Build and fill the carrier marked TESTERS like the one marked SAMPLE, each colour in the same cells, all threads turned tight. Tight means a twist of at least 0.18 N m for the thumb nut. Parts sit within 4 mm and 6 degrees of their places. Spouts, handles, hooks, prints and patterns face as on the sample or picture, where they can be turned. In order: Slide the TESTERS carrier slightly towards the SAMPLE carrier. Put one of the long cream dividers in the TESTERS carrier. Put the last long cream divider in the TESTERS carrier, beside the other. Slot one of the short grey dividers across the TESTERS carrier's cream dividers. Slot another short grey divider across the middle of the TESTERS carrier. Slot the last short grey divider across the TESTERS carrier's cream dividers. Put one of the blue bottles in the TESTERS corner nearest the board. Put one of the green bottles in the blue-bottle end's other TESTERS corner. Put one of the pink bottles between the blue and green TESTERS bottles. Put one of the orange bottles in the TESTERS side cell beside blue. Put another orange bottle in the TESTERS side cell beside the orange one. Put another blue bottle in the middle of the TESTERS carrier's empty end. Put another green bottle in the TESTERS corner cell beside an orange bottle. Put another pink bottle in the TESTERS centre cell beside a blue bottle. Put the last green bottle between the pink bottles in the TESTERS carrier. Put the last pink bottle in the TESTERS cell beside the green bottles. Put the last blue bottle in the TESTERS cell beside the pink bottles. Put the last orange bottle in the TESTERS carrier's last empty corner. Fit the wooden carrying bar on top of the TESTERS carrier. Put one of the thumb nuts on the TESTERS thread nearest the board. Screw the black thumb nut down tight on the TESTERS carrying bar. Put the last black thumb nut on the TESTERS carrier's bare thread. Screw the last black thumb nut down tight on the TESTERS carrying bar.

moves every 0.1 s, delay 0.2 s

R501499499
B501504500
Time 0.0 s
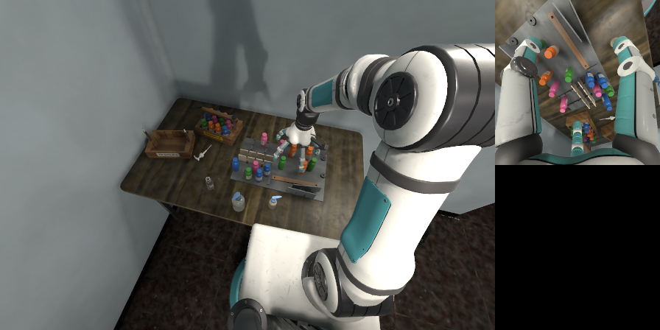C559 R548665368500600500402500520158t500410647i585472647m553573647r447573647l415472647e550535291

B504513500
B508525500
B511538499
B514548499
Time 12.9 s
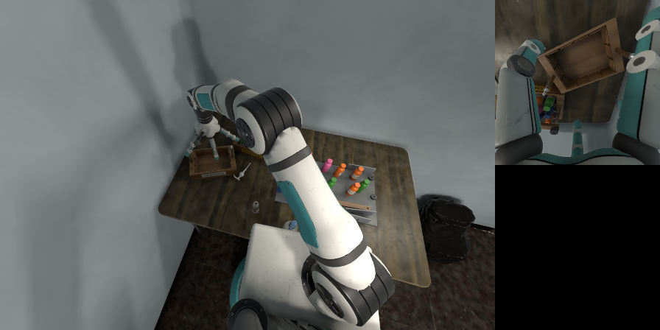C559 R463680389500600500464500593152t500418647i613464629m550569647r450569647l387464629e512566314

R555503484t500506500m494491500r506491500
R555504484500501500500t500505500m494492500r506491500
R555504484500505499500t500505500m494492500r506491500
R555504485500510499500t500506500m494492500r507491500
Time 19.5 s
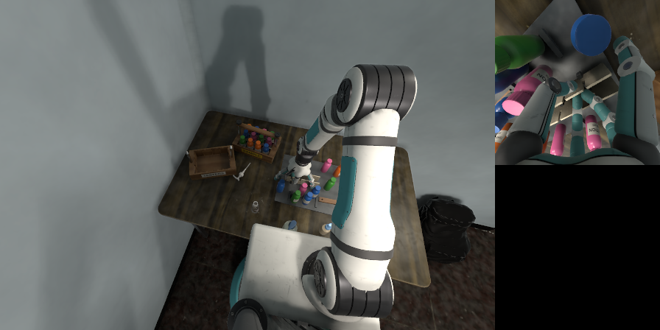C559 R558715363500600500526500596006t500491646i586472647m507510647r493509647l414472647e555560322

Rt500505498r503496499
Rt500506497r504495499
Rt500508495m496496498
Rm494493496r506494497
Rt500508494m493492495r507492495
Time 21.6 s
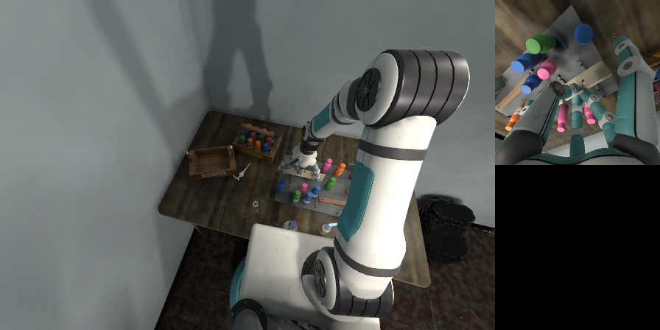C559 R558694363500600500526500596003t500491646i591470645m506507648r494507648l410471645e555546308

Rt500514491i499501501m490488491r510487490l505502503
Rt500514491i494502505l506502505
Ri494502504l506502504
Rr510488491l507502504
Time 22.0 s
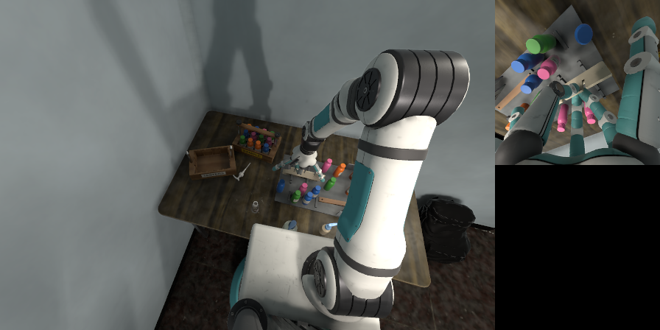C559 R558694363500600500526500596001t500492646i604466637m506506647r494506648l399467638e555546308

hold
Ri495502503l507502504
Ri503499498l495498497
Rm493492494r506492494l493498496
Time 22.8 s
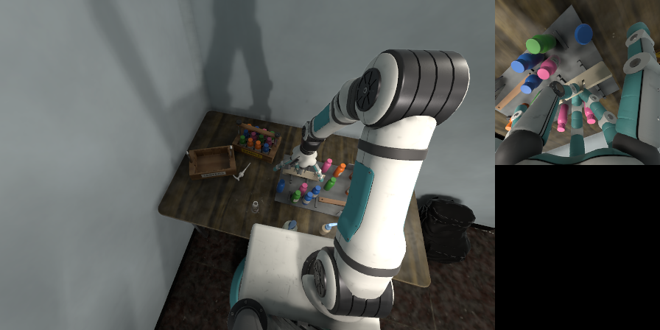C559 R558694363500600500526500596002t500492646i601467638m506507648r494507648l399467638e555546308

Rm495493496r506493496l495498496
Ri505498496l495498496
hold
hold
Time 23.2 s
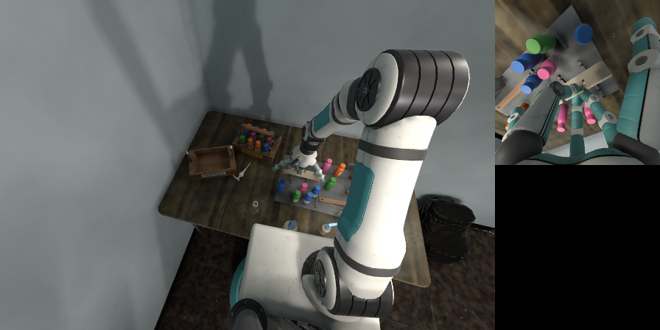C559 R558694363500600500526500596002t500493645i606466635m506508648r494508649l394465634e555546308

R489499501
R476499504500499500500
R463499506500497500500
R454499508501496500500
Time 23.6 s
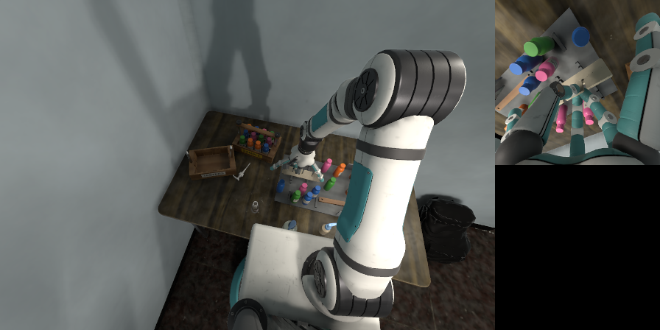C559 R554694364500600500526500596002t500493645i608465633m507508648r494508649l392465633e554546308

R449499508501495501500
R448499508500494501500
R449500508500493501500
R449499508500493500500
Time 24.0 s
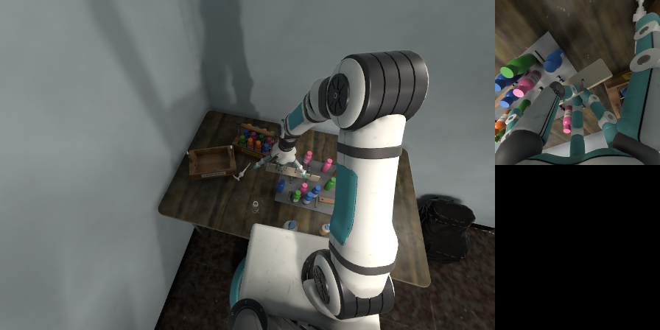C559 R532694368500600500519500598002t500493645i608465633m507508648r494508649l392465633e542548310

R449499508500494500500
R448499509500494501500
R449500508500493501500
R449499508500493501500
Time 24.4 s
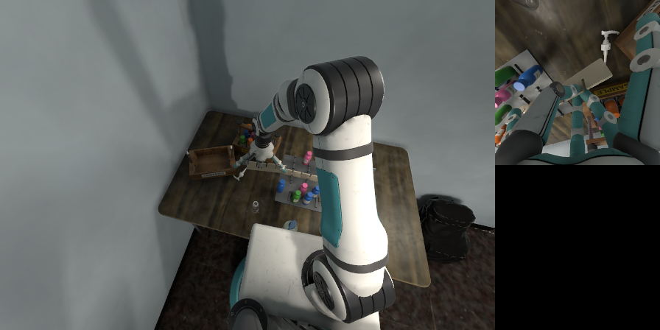C559 R510694372501600500509500600002t500493645i608465633m507508648r494508649l392465633e531552312

R449499508500494501500
R449499508500494501500
R448499509501493501500
R448498509501493500500
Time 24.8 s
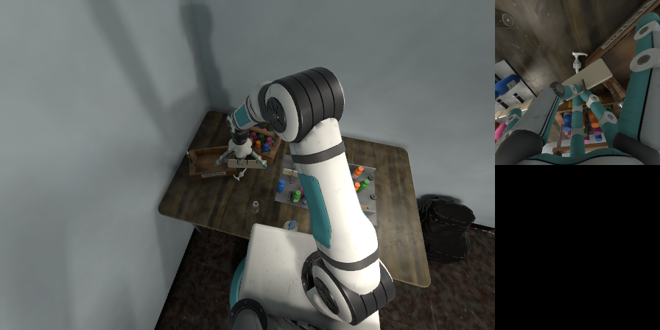C559 R487695376500600500500500600002t500493645i608465633m507508648r494508649l392465633e520559313

R449499508500494500500
R449499508500494501500
R451501508500494501500
R455503508501495501500
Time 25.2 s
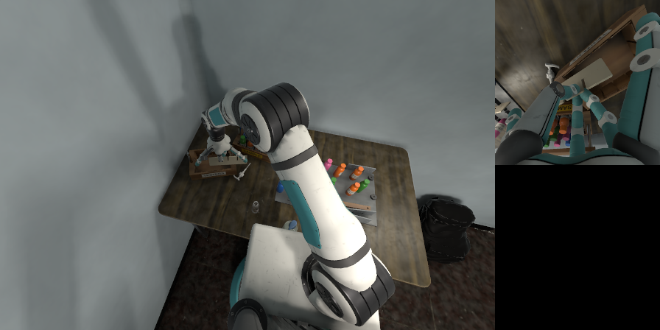C559 R468695380501600500491500600002t500493645i608465633m507508648r494508649l392465633e512565314

R467510505501497501500
R480515503
R492511501
R498503499
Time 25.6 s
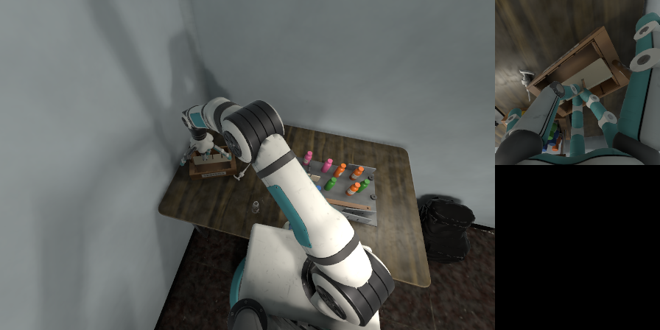C559 R450699383500600500485500599002t500493645i608465633m507508648r494508649l392465633e503579316

hold
hold
R501499499501500500500
R500500500504500498500
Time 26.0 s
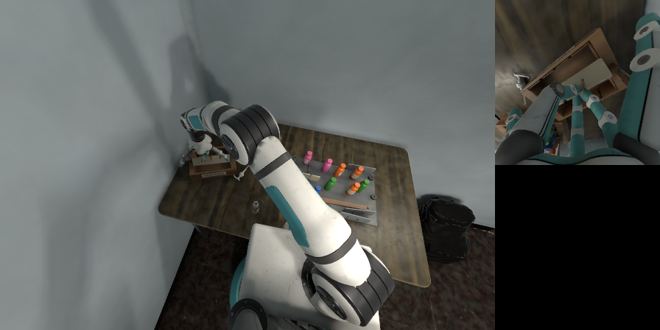C559 R449700383500600500485500599002t500493645i608465633m507508648r494508649l392465633e502580316

R500500501508500496500
R500501500510500496500
R500502500510500496500
R500503500
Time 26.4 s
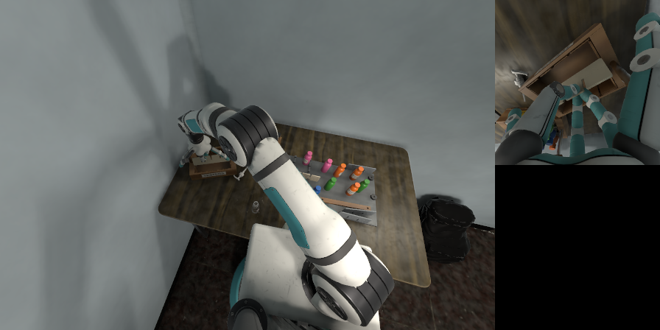C559 R449701384504599510485491598002t500493645i608465633m507508648r494508649l392465633e500578314

R501504499502500499500
R501504499
R499503499
R498502499501501501500
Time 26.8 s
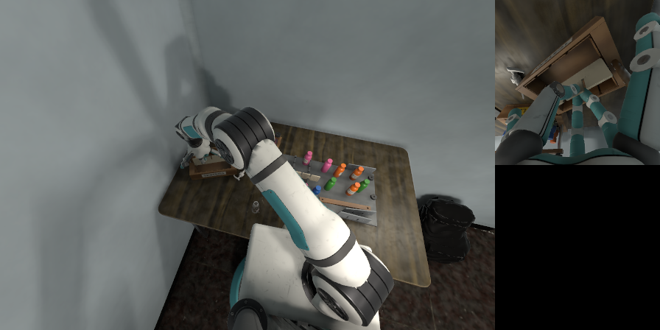C559 R449703384506599515485486598002t500493645i608465633m507508648r494508649l392465633e499579314

R500502498500501502500
R502503498500500503500
R503503499
R503503498500500502500
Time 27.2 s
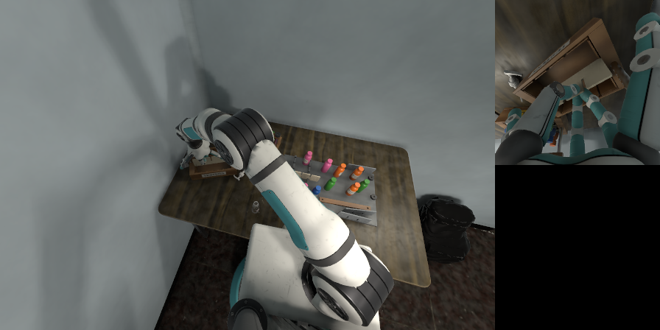C559 R449705384504599515486486598002t500493645i608465633m507508648r494508649l392465633e499579314

R503503496
R502503496
R501503497
R501504498
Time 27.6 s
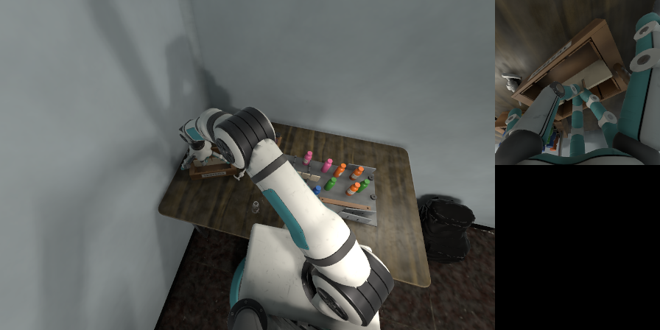C559 R449706383502599515486486598002t500493645i608465633m507508648r494508649l392465633e499579314

R501504498
R501505499
R501505499
R501504499
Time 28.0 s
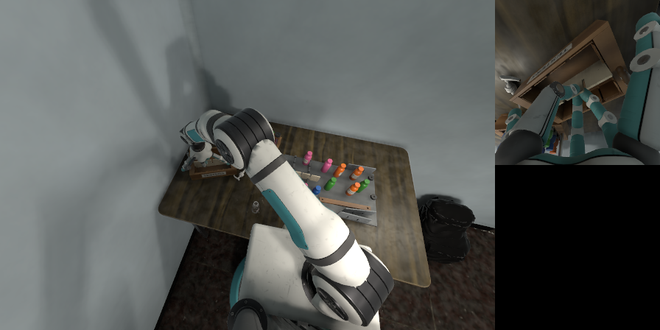C559 R449708383502599515486486598002t500493645i608465633m507508648r494508649l392465633e499580314

R500504499
R500504499
R501505499
R501505499
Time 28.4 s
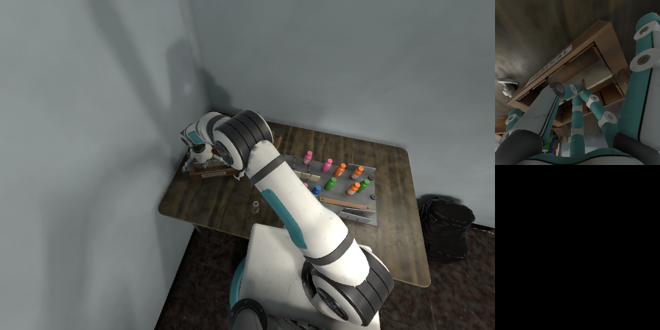C559 R449711383502599515486486598002t500493645i608465633m507508648r494508649l392465633e498582315

R501505499
R501505499
R501505499
R500504500
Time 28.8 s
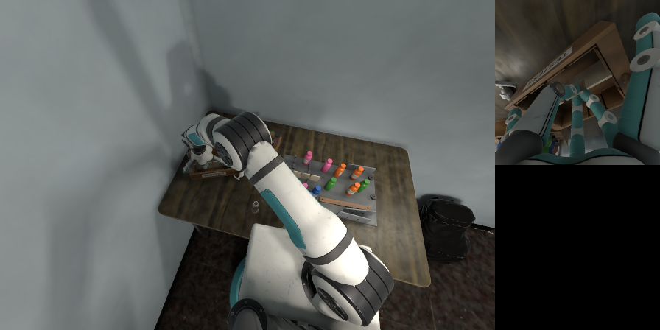C559 R449714383502599515486486598002t500493645i608465633m507508648r494508649l392465633e498584316

R500503500
hold
hold
Rt500510494i503499497m496494496r505494496l497499497
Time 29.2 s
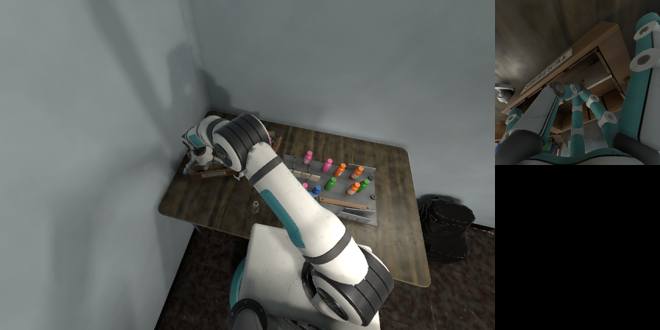C559 R449715383502599515486486598002t500493645i608465633m506508648r494508649l392465633e498585316

Rt500504498i501500499m498498499r502498499l499500499
Rt500499500i499500500m500501500r500500499l501500500
Rr499501500
Ri499500501m501501499l501500501
Rt500499500m501501500r499501500
R501499499t500498500m502502500r499502500
Rt500493500i501500500m503505500r497506499l499500500
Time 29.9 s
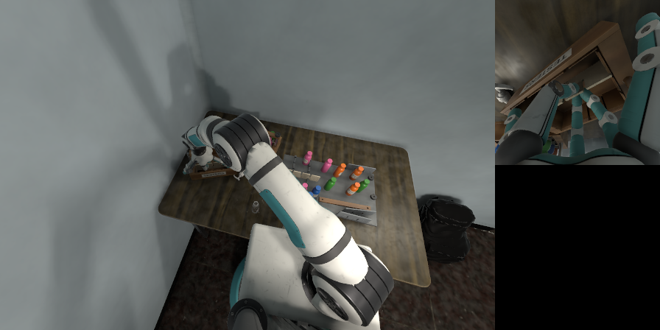C559 R449716383502599515486486598006t500491646i608465632m508509648r493509649l392464632e498585316

Rt500492500i503499498m502504499r498504499l497499498
Rt500495500i503499498r498503498l497499498
R501497499t500499500i503499498m500501499r500501499l497499498
R501486499498500501500t500502500r500500499
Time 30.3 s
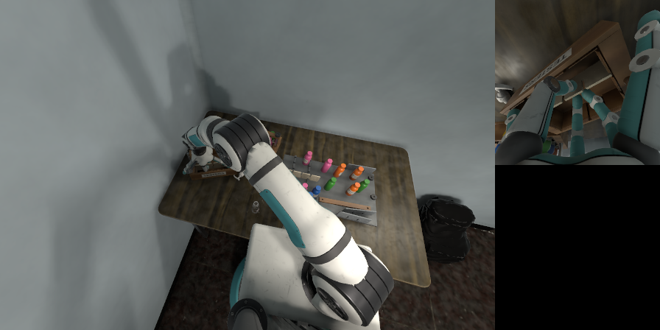C559 R449716383502599515486486598016t500484646i610464631m510512648r491513648l390464631e498585316

R502472499496500501500
R509459499492501501500l499500499
R519454498488502502500i501500499
R532459497491504502500
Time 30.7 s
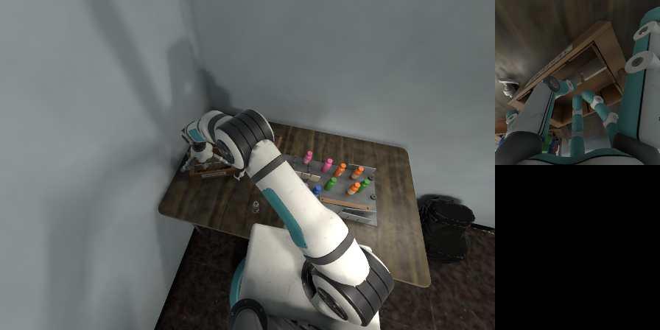C559 R451706383501600509487492599015t500485646i611463630m510513647r491513646l389464631e501579315

R543470495496505501500
R551481494499506500500i502499498
R554490494499506499500
R555498494499506499500
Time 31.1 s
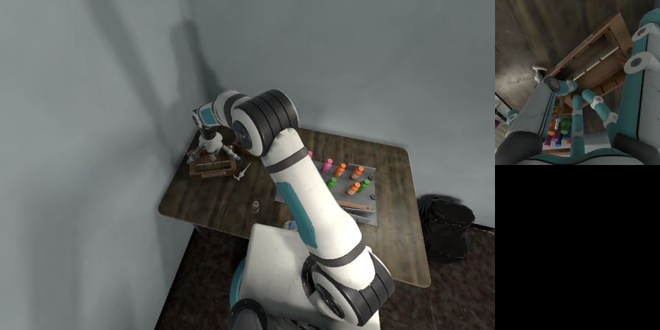C559 R467692381499600501494499600015t500485646i611464631m510513647r491513646l389464631e512566314

R555502494500506500500i501500499
R556504493500506500500
R555505493500506499500
R555505494500506499500
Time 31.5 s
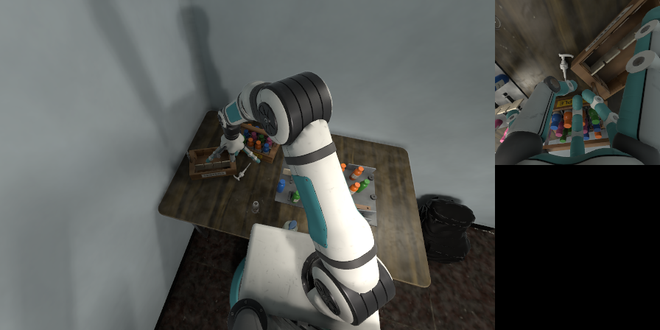C559 R488693379499600500502500600015t500485646i612463630m510513647r491513646l389464631e520560314

R555505494500505500500
R555506493500505500500i502499498
R555505494500506499500
R554505494500506499500
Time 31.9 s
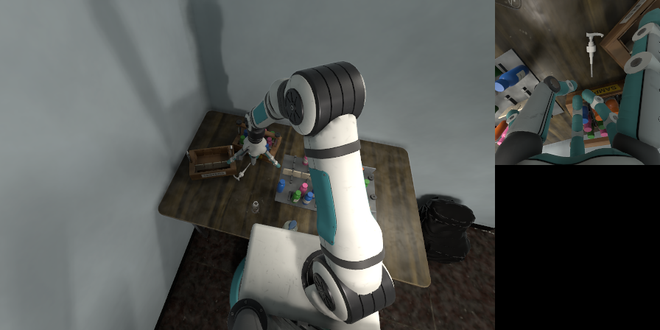C559 R511696377499600500510500600015t500485646i611464631m510513647r491513646l389464631e531555314

R554505494500506500500i501500499
R555506493500506500500
R555506494500506499500
R553507494500505499500
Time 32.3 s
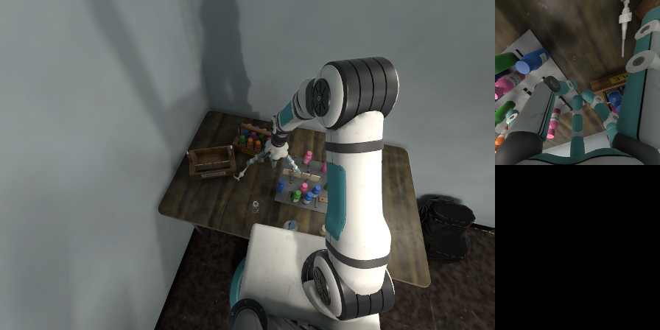C559 R537699374499600500520500598015t500485646i612464630m510513647r491513646l389464631e544553315

R550508494500504499500
R539514495500503500500i502499498
R526519497
R513514498
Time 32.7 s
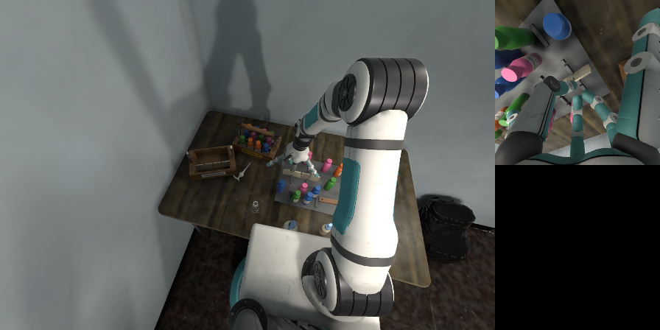C559 R556702373500600500525500597015t500485646i611464631m510513647r491513646l389464631e553554316

Ri501500499
hold
hold
R500509499
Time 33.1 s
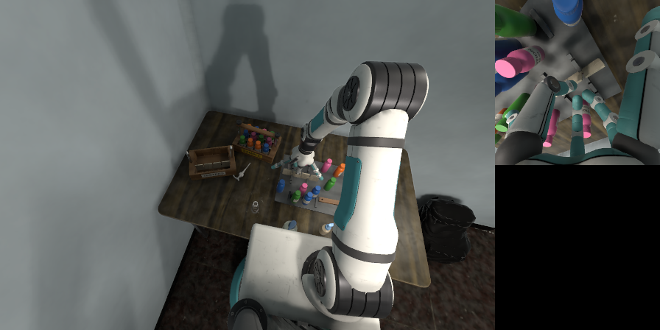C559 R560707372499600500526500597015t500485646i612464630m510513647r491513646l389464631e557557319

R500518499500501499500
R500520499i502499498
R500516500501500500500
R501509499
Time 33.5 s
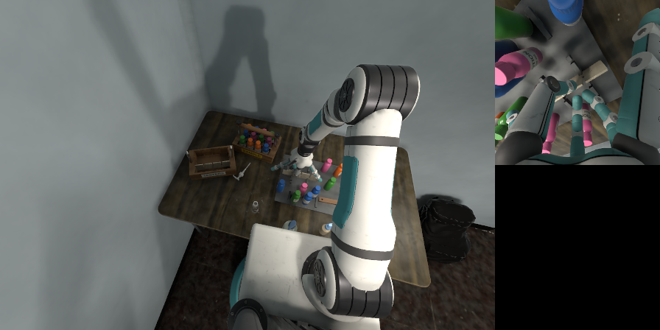C559 R560712372500600500527500596015t500485646i611464631m510513647r491513646l389464631e556560322

Ri501500499
hold
hold
Rm499498500r501499500
Rt500504501m497496500r503496500
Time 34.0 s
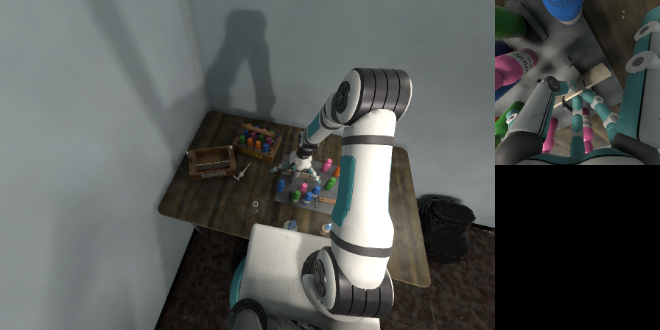C559 R560715372500600500527500596015t500485646i612464630m510513647r491513646l389464631e557563324

hold
Rt500505500m496495500r503496500
Rt500506500m496495500r503496500
Rt500506500m495495501r503496500
Rt500500499m496495501r505494501
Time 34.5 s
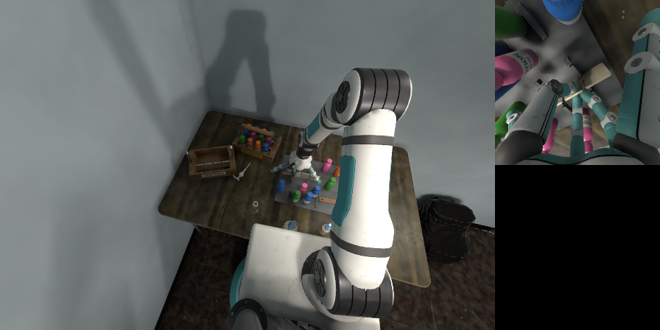C559 R560715372500600500527500596006t500490647i611464631m507509648r493509647l389464631e557563324

Rt500504497m496495496r504496497l499500499
Rt500510494i499500501m493491492r506492493l501500501
Rt500516490i496501504m490489488r509490489l504501504
Ri493502506m490488489l507502505
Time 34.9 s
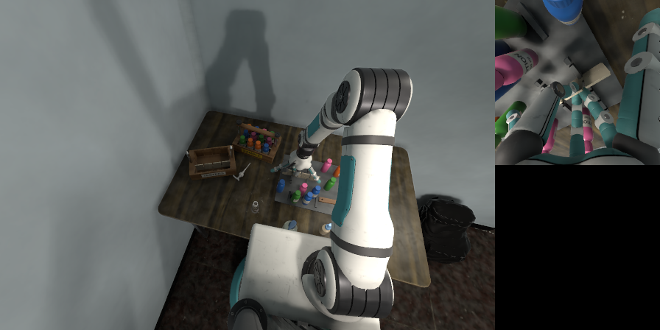C559 R560715372500600500527500596003t500490647i611464631m506506649r494507649l389464631e557563324

Ri493502506r509489491l507503506
Rt500512492i493502505l506502505
Ri495502504l506502504
hold
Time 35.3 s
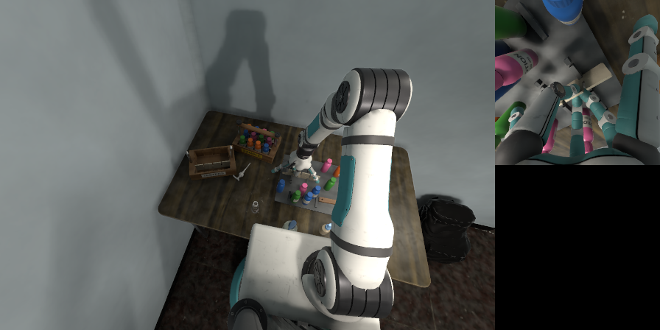C559 R560715372500600500527500596002t500493646i605466636m506507648r494508647l396466637e557563324

Ri503499498l497499498
Rm494492495r506492495l497499498
Rl497499498
Ri503499498r506492494l497499498
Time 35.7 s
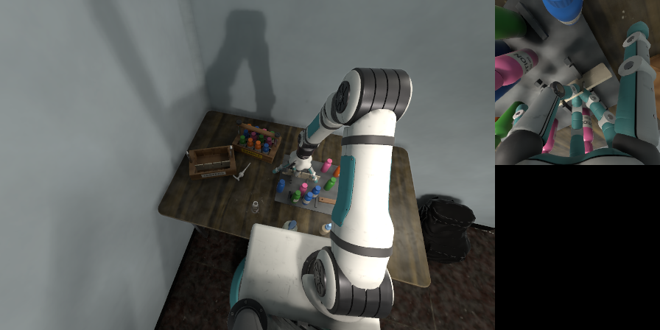C559 R560715372500600500527499596002t500493646i602467639m506507648r494507647l400468640e557563324

Rt500512493i503499498m494491494l497499498
hold
Ri503499498m495493495r505493495l497499498
hold
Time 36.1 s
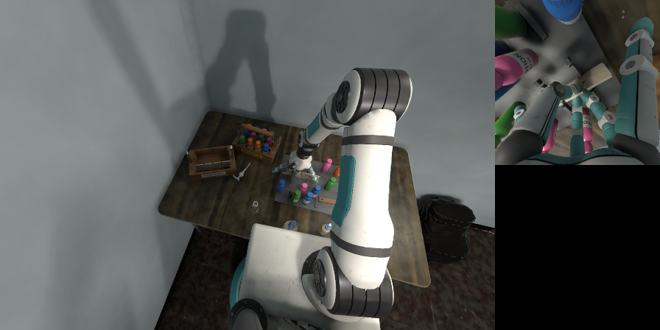C559 R560715372500600500527499596002t500493646i605466636m506508648r494508647l397467638e557563324

hold
hold
R501487499
R500473499500499500500
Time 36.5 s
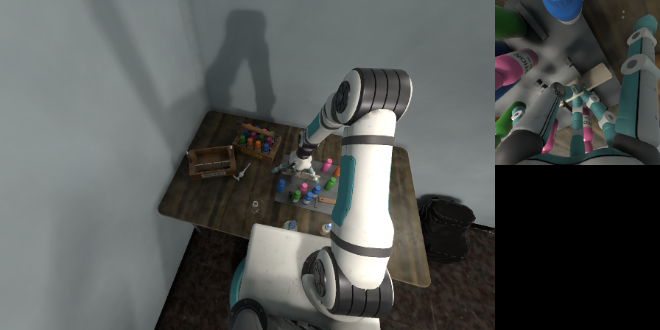C559 R560715372500600500527499596003t500494645i606465635m506509648r494509648l396466637e557563324

R498459500500495500500
R497454500500490500500
R495460500499486500500
R493471501499482500500
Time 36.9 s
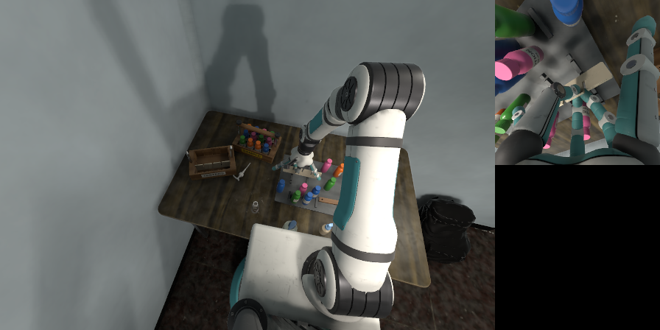C559 R560706372500600501524499597003t500494645i606466635m506509648r494509648l396466637e556556318

R492478502500480500500
R491481501500480500500
R490483501500481500500
R489483502500481500500
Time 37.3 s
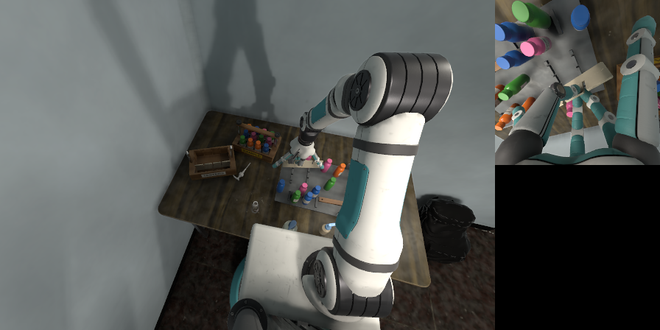C559 R556691373500600500495500600003t500494645i606466635m506509648r494509648l396466637e553547310

R488484502500481500500
R487485502500480500500
R487487502500480501500
R486487503500481501500
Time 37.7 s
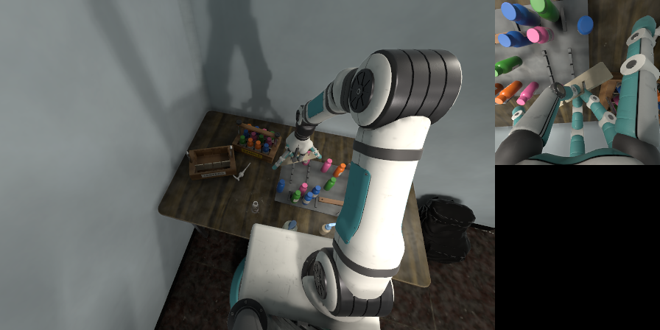C559 R552685374501600500470500596003t500494645i606466635m506509648r494509648l396466637e552545307

R485488503500481500500
R484489503500481500500
R483490503500481500500
R484490503500481500500
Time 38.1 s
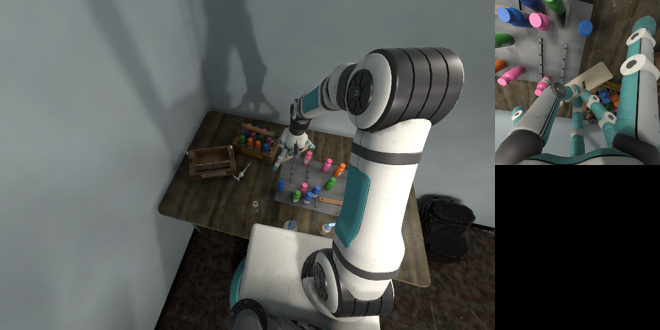C559 R544679376500600500441500581003t500494645i606466635m506509648r494509648l396466637e548543305

R483491503500480500500
R483492503500480500500
R482493503500481500500
R483493503500481501500
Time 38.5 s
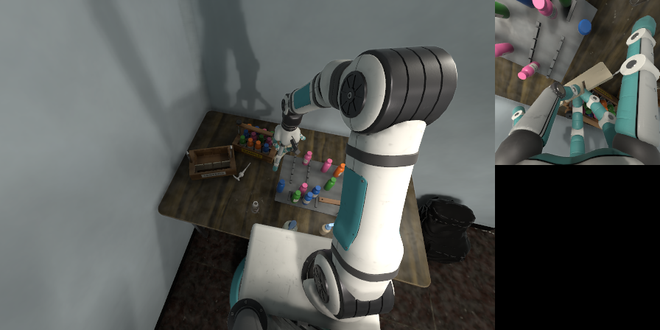C559 R538676378500600500422500563003t500494645i606466635m506509648r494509648l396466637e546543304

R482493504500480501500
R482494503500480500500
R482495503500481500500
R482495503500481500500
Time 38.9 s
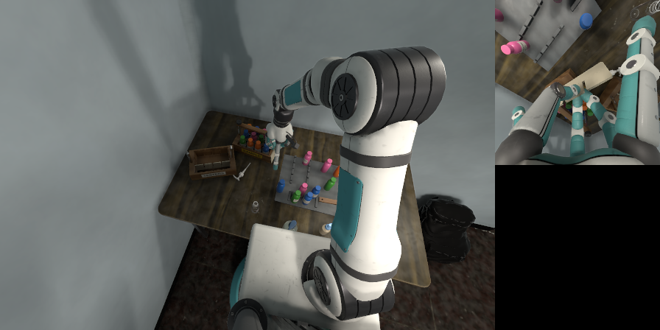C559 R529673380500600500406500534003t500494645i606466635m506509648r494509648l396466637e542543304

R482495504500481500500
R482495504501481500500
R482496503501480501500
R482496503500480501500
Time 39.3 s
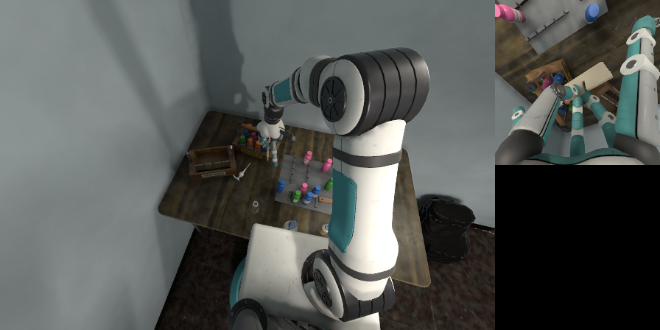C559 R521672382501600500400501506003t500494645i606466635m506509648r494509648l396466637e539544305

R482497503500481500500
R481497504500481500500
R481497503500481500500
R482497503500481501500
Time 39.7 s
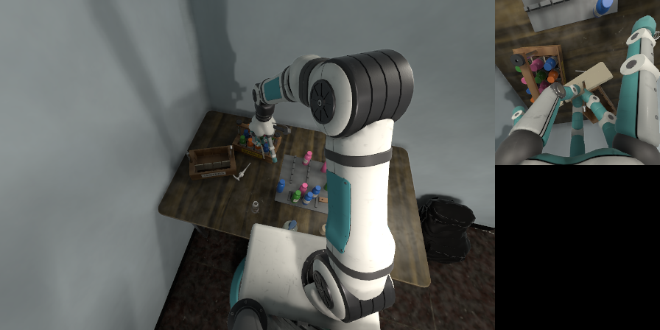C559 R513671384500600500403500477003t500494645i606466635m506509648r494509648l396466637e536546306

R482498503500480501500
R482498504501480500500
R481497504501481500500
R481497504500481500500
